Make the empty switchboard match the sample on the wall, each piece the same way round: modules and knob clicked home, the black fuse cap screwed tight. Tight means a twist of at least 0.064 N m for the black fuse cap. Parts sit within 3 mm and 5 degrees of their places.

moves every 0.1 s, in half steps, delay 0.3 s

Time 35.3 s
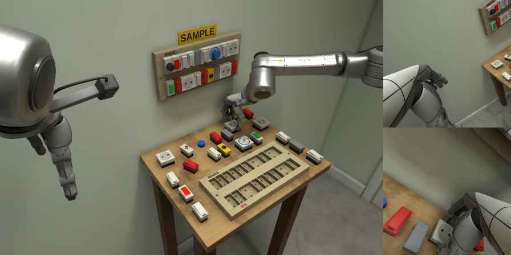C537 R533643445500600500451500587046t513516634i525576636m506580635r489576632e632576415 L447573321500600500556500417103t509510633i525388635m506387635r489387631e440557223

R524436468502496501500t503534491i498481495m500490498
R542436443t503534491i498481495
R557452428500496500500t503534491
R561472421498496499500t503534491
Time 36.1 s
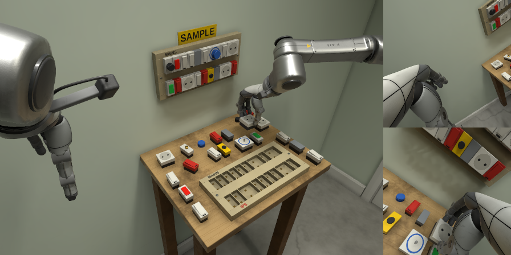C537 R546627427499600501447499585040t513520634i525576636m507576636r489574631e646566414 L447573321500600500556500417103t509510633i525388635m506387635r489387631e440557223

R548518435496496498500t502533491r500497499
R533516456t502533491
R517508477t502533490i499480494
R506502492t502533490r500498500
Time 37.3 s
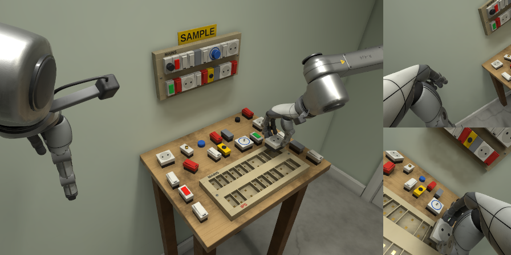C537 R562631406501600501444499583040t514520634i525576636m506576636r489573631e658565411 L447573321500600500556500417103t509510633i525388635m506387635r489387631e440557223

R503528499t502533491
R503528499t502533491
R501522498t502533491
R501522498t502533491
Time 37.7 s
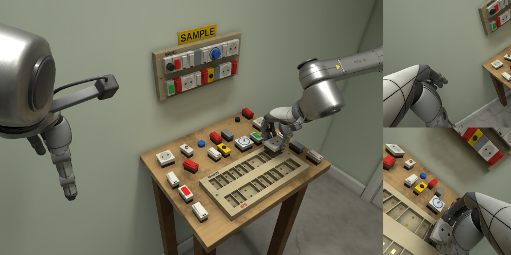C537 R561635406505600505444499583040t514520634i525576636m506576636r489573631e654566412 L447573321500600500556500417103t509510633i525388635m506387635r489387631e440557223

R503522499t502533491
R503524499t502533491
R502526496t502534490
R502524496t503534491i498481495m500490497r500497500
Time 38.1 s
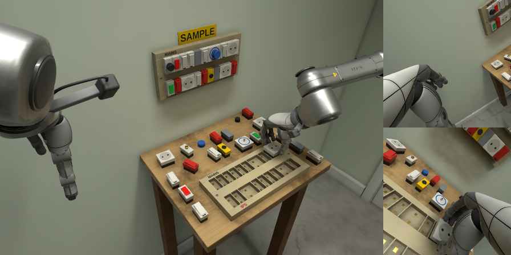C537 R561639406505600505444498583040t514520634i525576635m506576636r489573631e654569412 L447573321500600500556500417103t509510633i525388635m506387635r489387631e440557223

Rt503534491r500498500
R504518500498500499500t503534491
Rt503534491
R504516500t502526494i498486496m500492497r500499501
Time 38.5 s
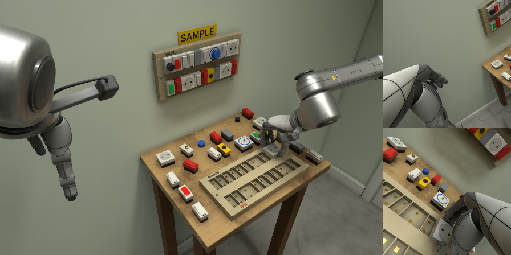C537 R561641406505600506444498583040t514520634i525575635m507576635r488573630e653571412 L447573321500600500556500417103t509510633i525388635m506387635r489387631e440557224

R504508500t501509499i499495499m500497499
R504500500t500499500i501500500m500501500r500501500
Ri500501500
R504496500i500501500m500501500r500502500
R504480509498500504500t500500499i500501500m500501500
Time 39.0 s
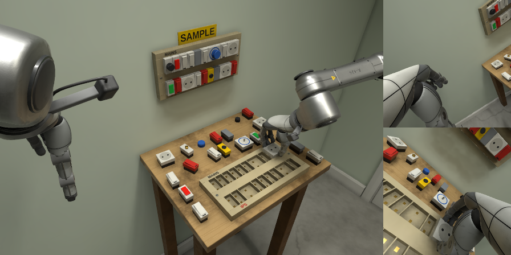C537 R561641406506600506444498583041t513519634i525576635m507576635r488573630e653571412 L447573321500600500556500417103t509510633i525388635m506387635r489387631e440558224

R503466524t500498500i500503500m500503500r500504500
R503462558496500503500t499496500i500507500m500507500r500509501
R501468587496500503500t499494500i500510500m500510500r500512501
R501478603498500504500t500497500r500510501
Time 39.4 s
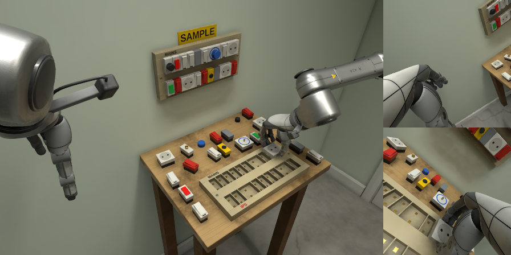C537 R561639406505600505444499583045t513517634i525578636m507578635r489574630e654570412 L447573321500600500556500417103t509510633i525388635m506387635r489387631e440557223

R501492607497500505500t500500501
R502506606
R502516601498502504500t500501500r500501500
R503518579500502504500
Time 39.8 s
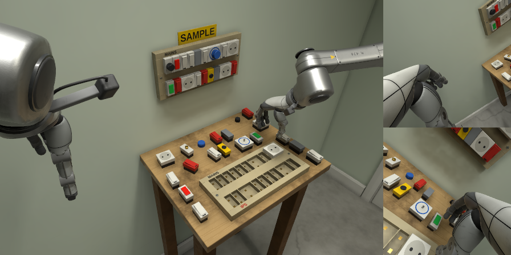C537 R561633423503600503444500583059t512512634i525587636m507588636r488586631e660565410 L447573321500600500556500417103t509510633i525388635m506387635r489387631e440557223

R503514554500500504500
R502508526
hold
hold
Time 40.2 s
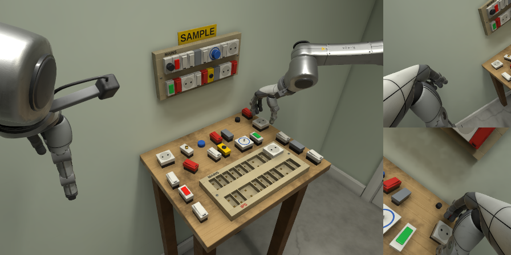C537 R561636446501600500444501583059t512513634i525588636m507589636r488588631e660567410 L447573321500600500556500417103t509510633i525388635m506387635r489387631e440557223

hold
R501522498t500502500i500498500m500498500r500498500
R501542498t501505500i500495500m500495500r500495500
R501536498m500495500
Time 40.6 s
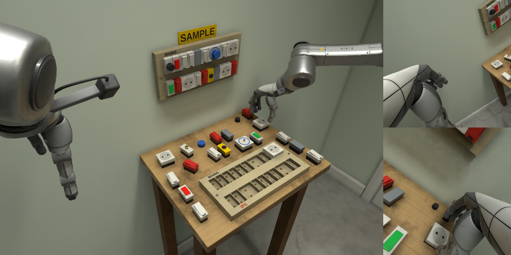C537 R561636448500600500444500583059t512513634i525588636m507589636r488588631e660568410 L447573321500600500556500417103t509510633i525388635m506387635r489387631e440557223

R501518498t501505500i500495500m500495500r500495500
Rt501504500i500495500m500495500r500495500
Rt501504500i500494500m500495500r500495500
Rt501504500i500494500m500495500r500495500
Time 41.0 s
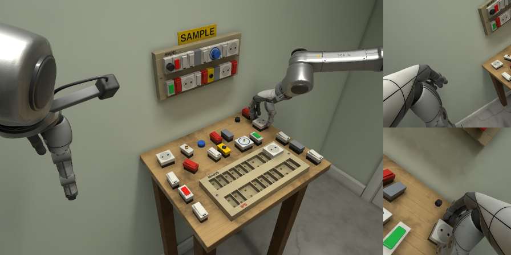C537 R561643448500600500444500583051t513517634i525584636m507584636r488584631e659571410 L447573321500600500556500417103t509510633i525388635m506387635r489387631e440557223

Rt500499500i500499500m500494500r500496500
R501496498t500507499i499496499m500498499
R502488496t502521496i499490497m500496498
R503466495t503533491i498484495m499494497r500497500
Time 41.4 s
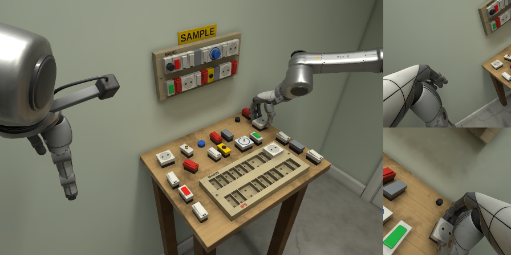C537 R561644448500600500444500583043t513519634i525578636m507579636r489578631e659571410 L447573321500600500556500417103t509510633i525388635m506387635r489387631e440557223

R503446486t503534490i498482495m499492497r500496499
R505436457t503533490i498481495m499490497r500495499
R508438430t503532491
R510454410t503532490
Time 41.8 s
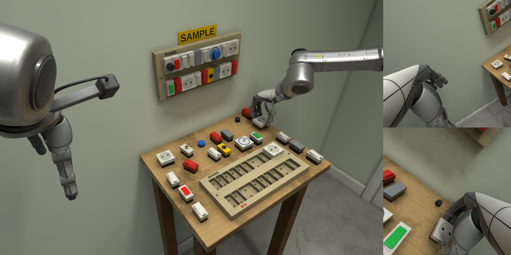C537 R561639447500600500444500583041t514521634i525578635m506578635r488578632e660568410 L447573321500600500556500417103t509510633i525388635m506387635r489387631e440557223

R509472398t503533490
R511486395t503533490
R511496395t502533490
R509500394t502533490
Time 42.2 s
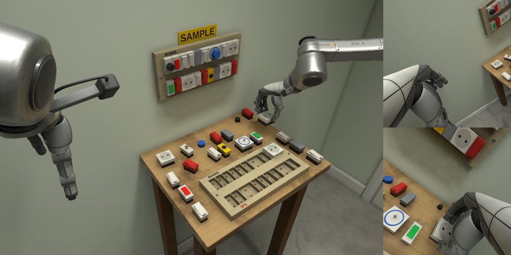C537 R562628434499600501444499583040t514521634i524578635m506578635r488577631e663563409 L447573321500600500556500417103t509510633i525388635m506387635r489387631e440557223

R510504392t502533490e479500509
R509510394t502533490e466506513
R509516398t502533490
R507520420498500499500t502533491
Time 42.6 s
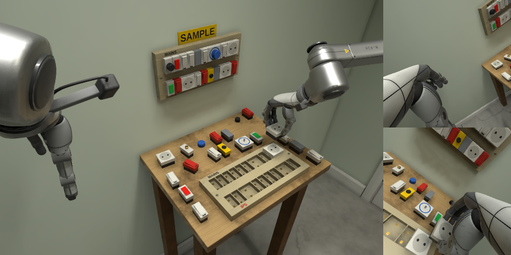C537 R564627411499600501444499583040t514521634i524578635m506578635r488577631e663562409 L447573321500600500556500417103t509510633i525388635m506387635r489387631e440557223

R507518445t502533491
R504508471t502533491
Rt502533490
Rt501533490
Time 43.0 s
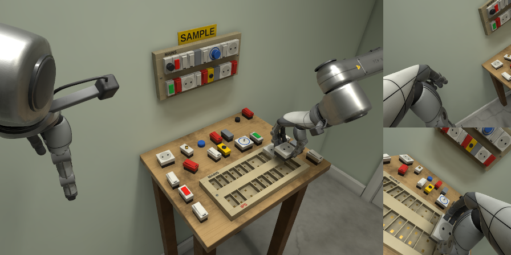C537 R566630391499600501444499583040t514521634i524578635m506578635r488577631e656564411 L447573321500600500556500417103t509510633i525388635m506387635r489387631e440557223

Rt501533490
R501504498t501533491m500491498
R502522496499496497500t501533491i499481496
R502538496499494497500t501533490
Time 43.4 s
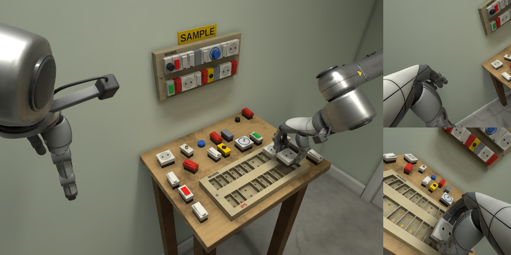C537 R566631387500600500444500583040t514521634i524578635m506578635r488577631e654566412 L447573321500600500556500417103t509510633i525388635m506387635r489387631e440557223

R502536496t501533490
R503528499t501533490i499481495
R503522499t501533490
R504522497t501533490
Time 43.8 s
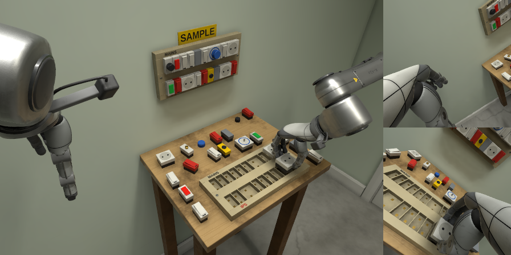C537 R566637387501600500442501581040t514521634i525578636m506578636r488578631e653569412 L447573321500600500556500417103t509510633i525388635m506387635r489387631e440557223

R502524496t501532490
R502524496t500532490
R504520497t500532490m500491497
Rt503533490m500491497
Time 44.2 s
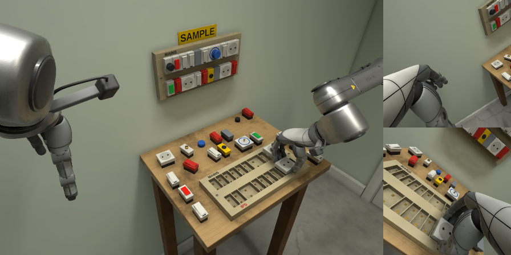C537 R566640387501600500442500582040t514521634i525577635m506578635r488578631e653572412 L447573321500600500556500417103t509510633i525388635m506387635r489387631e440557223

Rt503533491
Rt503533491
R504514497t502525494i498486497m500493498r500497499
R504508497t501509498i499495499m500498499r500499500
R504500497t500499500i500501500m500501500r500501500
